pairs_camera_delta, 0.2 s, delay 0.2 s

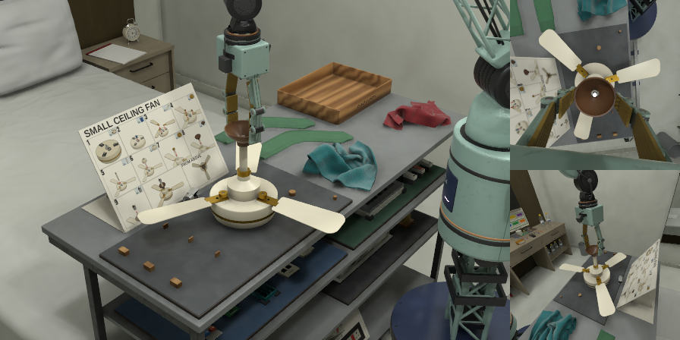R -31 -110 1755, 0 86 51, 56 42 -71, 96. Base. Camera 1885, 0 -86 -51

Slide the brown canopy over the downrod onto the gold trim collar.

position x=+0 y=+6 z=+3 rotation rx=+0.0 ry=+0.0 rz=+0.1 grip=-13 | base forward=+0 left=+0 turn_left=+0.0
